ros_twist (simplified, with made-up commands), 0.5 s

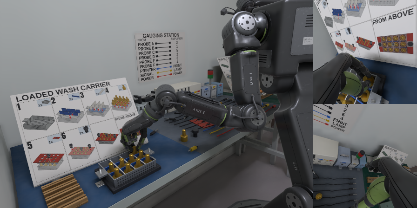R 423 51 363, 0 0 -100, 100 0 0, 96, tips 15 -12 123, 21 106 124, 4 106 125, -13 107 122, -28 104 102. L -28 631 53, 5 6 -100, -26 -96 -8, 4, tips 14 -38 123, 23 -55 125, 5 -59 125, -10 -43 56, -22 -42 51. Base. Camera -662 627 394, 95 -12 -29, -14 -99 -6

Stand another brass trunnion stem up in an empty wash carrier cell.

right_twist: {linear: {x: 0.000, y: 0.000, z: 0.000}, angular: {x: 0.00, y: 0.00, z: 0.00}}
right_gripper: {position: 0.096}
right_thumb: {thumb_x: 0.000, thumb_y: 0.000, thumb_z: 0.000}
right_index: {index_x: 0.000, index_y: 0.000, index_z: 0.000}
right_middle: {middle_x: 0.000, middle_y: 0.000, middle_z: 0.000}
right_ring: {ring_x: 0.000, ring_y: 0.000, ring_z: 0.000}
right_little: {little_x: 0.000, little_y: 0.000, little_z: 0.000}
left_twist: {linear: {x: 0.001, y: 0.000, z: 0.011}, angular: {x: 0.00, y: 0.00, z: 0.00}}
left_gripper: {position: 0.015}
left_thumb: {thumb_x: -0.001, thumb_y: 0.043, thumb_z: 0.010}
left_index: {index_x: 0.004, index_y: -0.031, index_z: 0.005}
left_middle: {middle_x: 0.000, middle_y: -0.033, middle_z: 0.008}
left_ring: {ring_x: 0.000, ring_y: 0.000, ring_z: 0.002}
left_little: {little_x: 0.000, little_y: 0.000, little_z: 0.000}
cmd_vel: {linear: {x: 0.000, y: 0.000}, angular: {z: 0.000}}
